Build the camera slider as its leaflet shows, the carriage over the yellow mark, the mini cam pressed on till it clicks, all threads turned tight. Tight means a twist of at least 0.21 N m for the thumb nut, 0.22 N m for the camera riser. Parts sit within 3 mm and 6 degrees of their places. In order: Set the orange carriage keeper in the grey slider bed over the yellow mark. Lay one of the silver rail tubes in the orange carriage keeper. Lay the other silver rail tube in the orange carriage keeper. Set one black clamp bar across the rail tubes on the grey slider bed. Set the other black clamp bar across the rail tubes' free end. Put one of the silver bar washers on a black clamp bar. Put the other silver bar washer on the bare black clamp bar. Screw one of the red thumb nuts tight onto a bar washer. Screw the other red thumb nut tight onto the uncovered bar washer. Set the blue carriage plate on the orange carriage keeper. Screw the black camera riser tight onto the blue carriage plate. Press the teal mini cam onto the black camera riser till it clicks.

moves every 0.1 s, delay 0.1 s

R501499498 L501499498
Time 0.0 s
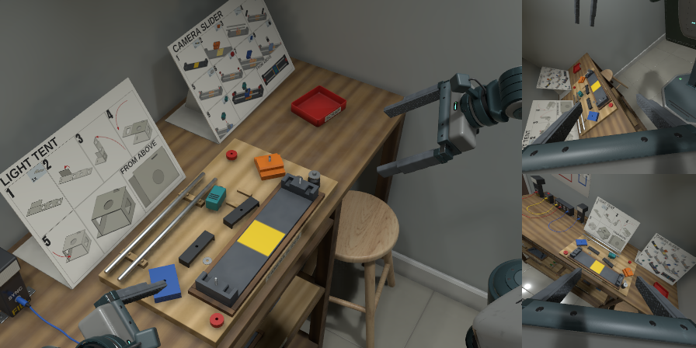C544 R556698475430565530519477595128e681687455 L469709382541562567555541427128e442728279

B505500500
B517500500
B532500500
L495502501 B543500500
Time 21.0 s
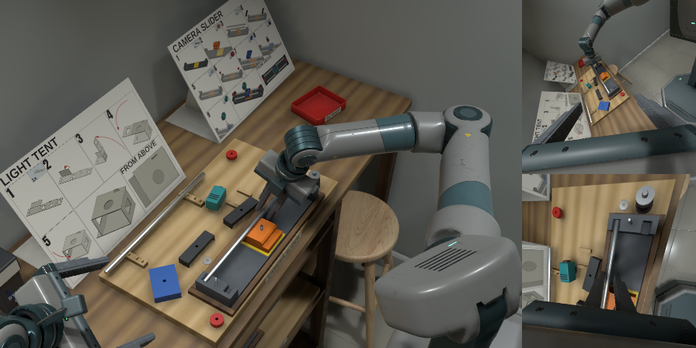C544 R501782506471594518580534450021e605717502 L445709394541562566555541427128e418728290

R499469496
R489462497
R469465501e459520507
R450476505e439531508
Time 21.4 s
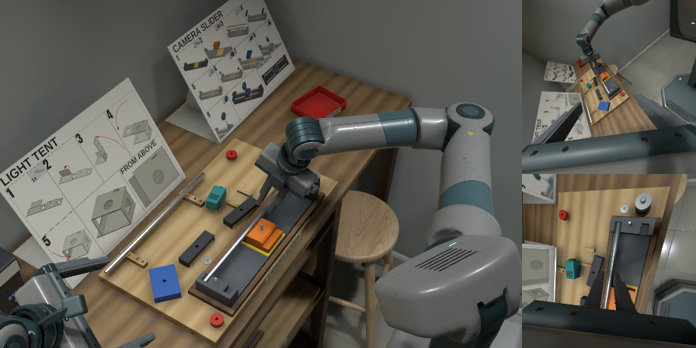C544 R500774506471594518580534450021e604716502 L446709394541562566555541427128e418728290

R435490509e423537506
R429500510500500500539e420535502
R429507510e421531497
R430511511e425523494
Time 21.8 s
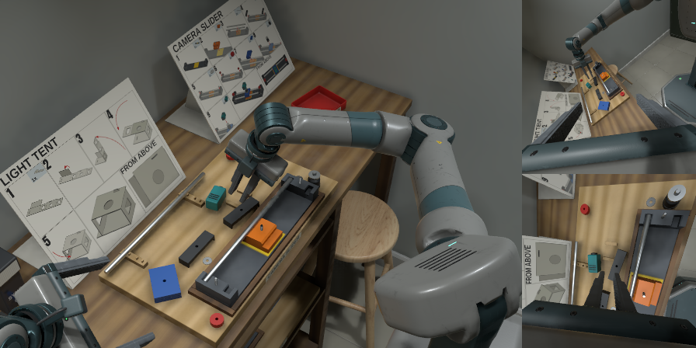C544 R482769508472594517580533450023e583726504 L445709394541562566555541427128e418728290

R430514511e427520490
R432515511
R445513509
R461509507
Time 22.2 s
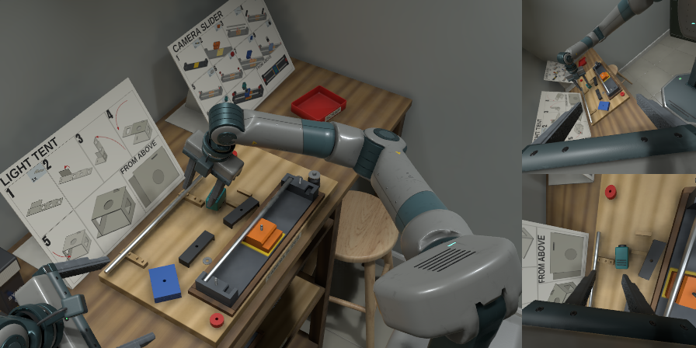C544 R459773512472595517580533450060e560733502 L445709394541562566555541427128e418728290

R479504504
hold
hold
hold
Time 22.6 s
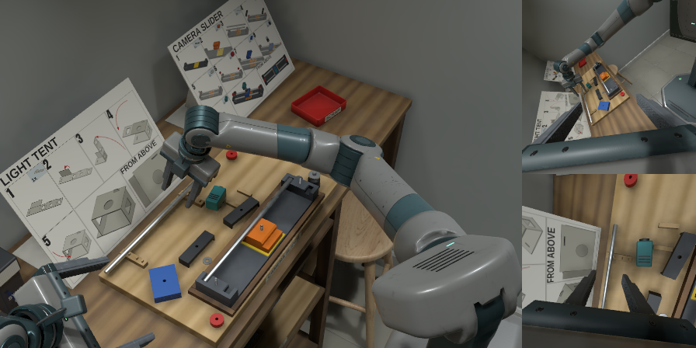C544 R448776514472594517580533450060e550734499 L445709394541562566555541427128e418728290

R500500499
hold
hold
hold
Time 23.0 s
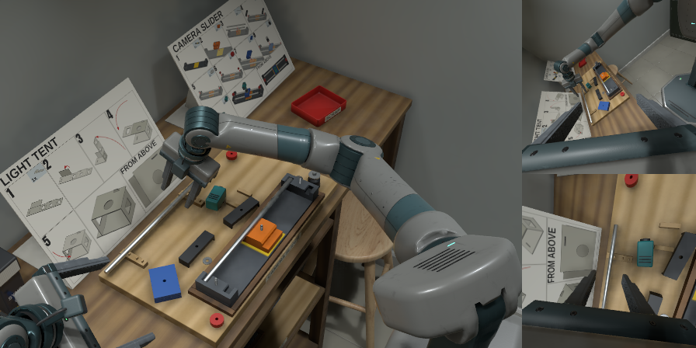C544 R448776514471594518580534450060e550735499 L445709394541562566555541427128e418728290

R499506500500501500473
R497513502
R495520503
R494521504
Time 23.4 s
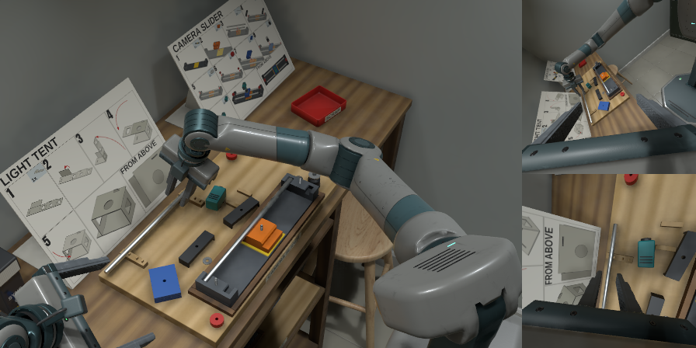C544 R448779515472594518579534449033e550735499 L445709394541562566555541427128e418728290

R495518503
R496513502
R498508501
R499505500
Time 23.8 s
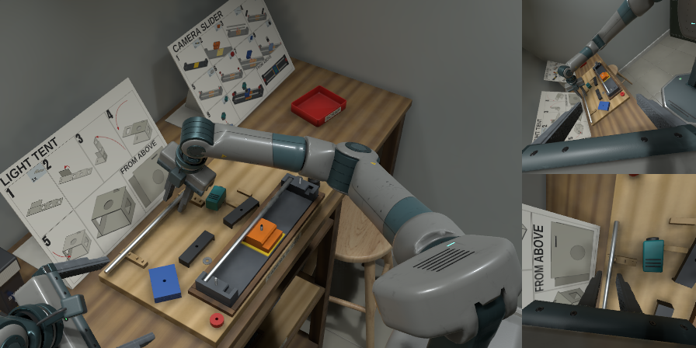C544 R446785516472594518579534449033e548738498 L445709394541562566555541427128e418728290

hold
hold
hold
R500498499500500500467
hold
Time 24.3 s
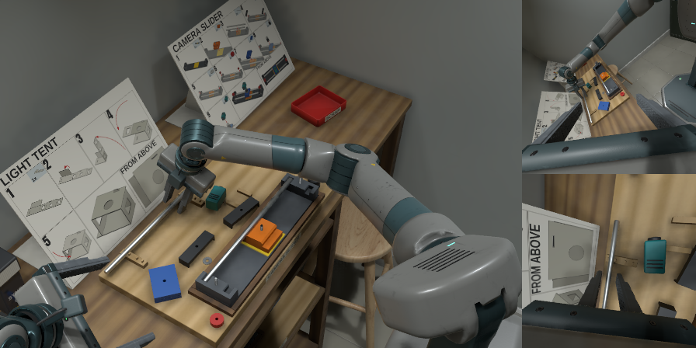C544 R445786516472594518579534449033e548739498 L445709394541562566555541427128e418728290

hold
hold
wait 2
R501491499
R503482499
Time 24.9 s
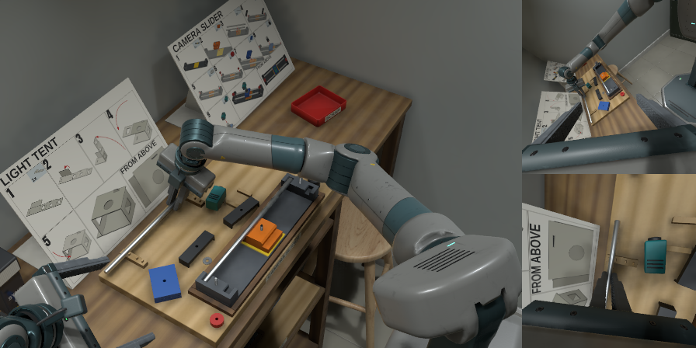C544 R445786516472594518579533449010e548739497 L445709394541562566555541427128e418728290

R511470496
R524464493
R541464488
R555468485
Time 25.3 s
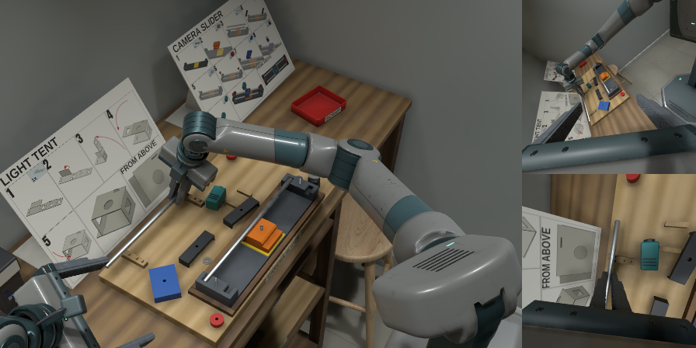C544 R448779515471594518579534449010e550736499 L445709394541562566555541427128e418728290

R565476482
R569484481
R571489481
R572494480
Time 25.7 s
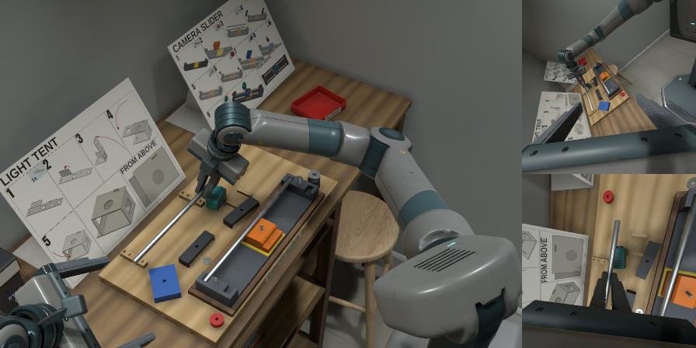C544 R467770511471594519579535449010e568731503 L446709394541562566555541427128e418728290

R572497480e572470501
R572499479e574462497
R572502479499499499500
R570504480
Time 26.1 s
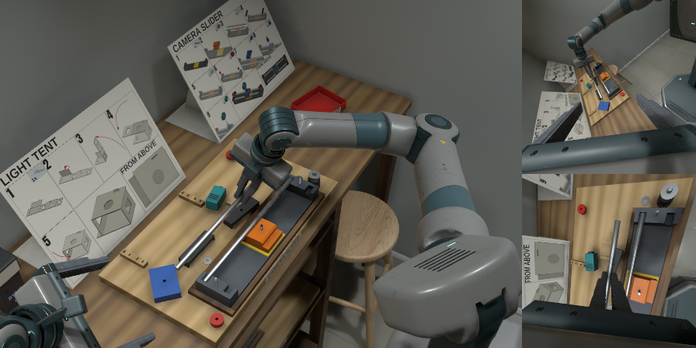C544 R490769505471594519579535449010e592722504 L445709394541562566555541427128e418728290

R558505483
R542505487
R523504492
R511504496
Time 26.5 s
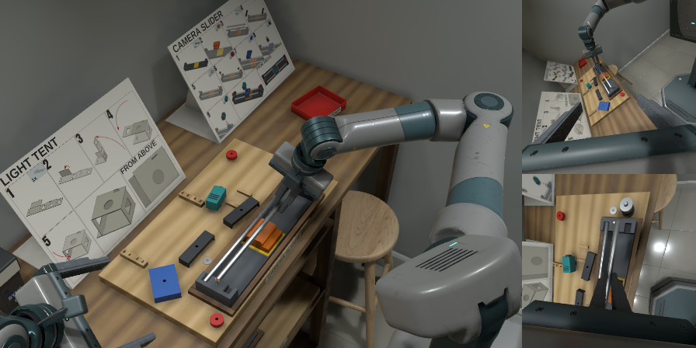C544 R510771499471594518580534450010e613706500 L446709394541562566555541427128e418728290

R504503498
R502502499
R501501499
hold
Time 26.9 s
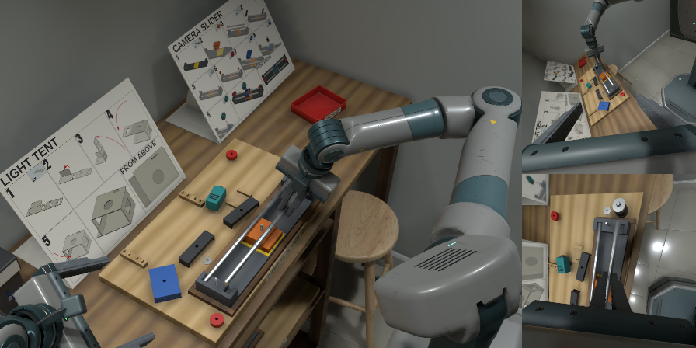C544 R512772499472594518580533450010e616703499 L445709394541562566555541427128e418728290

hold
hold
hold
R500503498499500501500
R499507498498500502500
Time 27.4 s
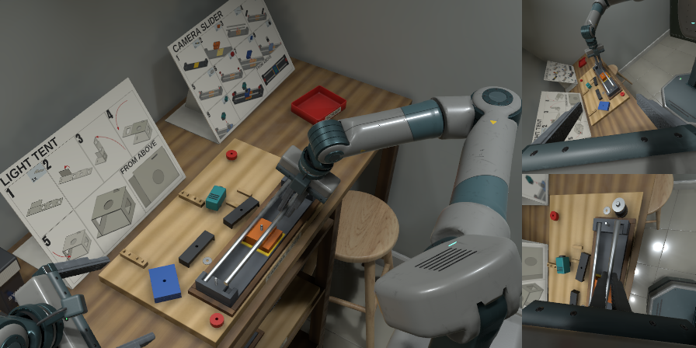C544 R512772499472594518580533450010e616703499 L445709394541562566555541427128e418728290

R499512498
R499514498
R500513498499500501500
R500511499
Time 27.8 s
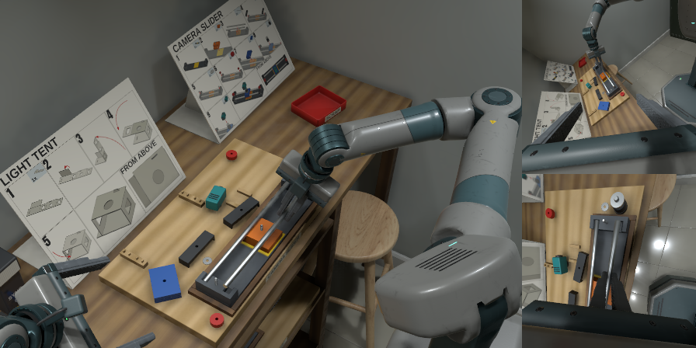C544 R512777499470594516579534449010e616703499 L445709394541562566555541427128e418728290

R501507500
R502505501
R502503501
R502503500501500500500
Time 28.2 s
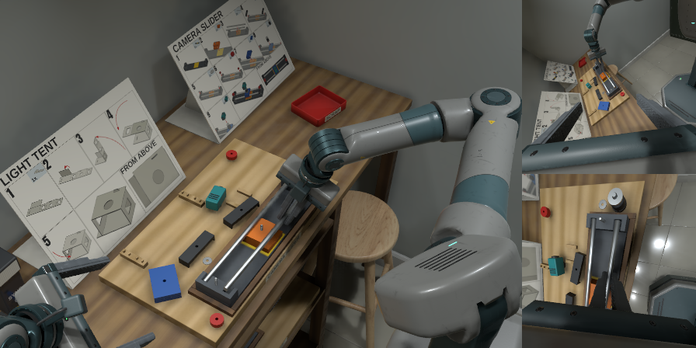C544 R512780499470594515579534449010e616703499 L445709394541562566555541427128e418728290

R501503499502500499500
R500503499
R500503498502500498500
R500502499
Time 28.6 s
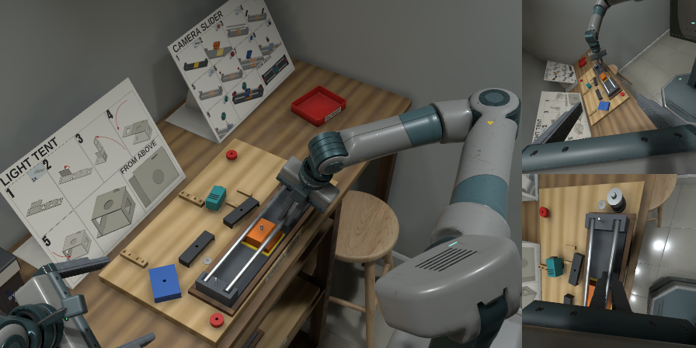C544 R512781499471594517579534449010e616704499 L445709394541562566555541427128e418728290

hold
hold
hold
hold
R500499498500500500511
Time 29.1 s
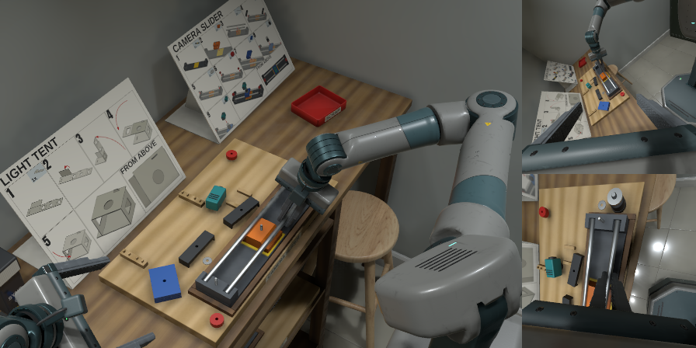C544 R512782499472594518580533450010e615705499 L445709394541562566555541427128e418728290

hold
hold
hold
R501499499
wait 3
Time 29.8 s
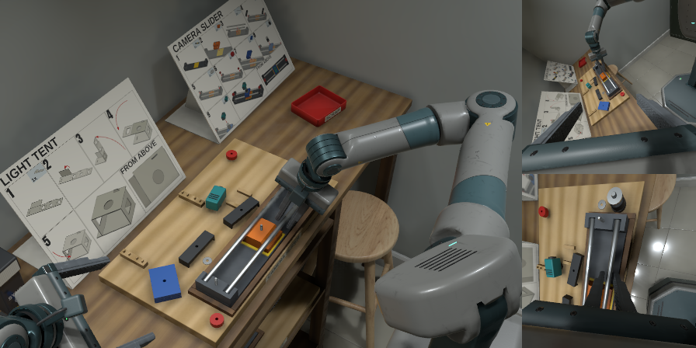C544 R512782499472594518580533450021e615705499 L445709394541562566555541427128e418728290

R503491497
R503482495
R497469491501501497500
R487462487502501494500
R472468484502502491500
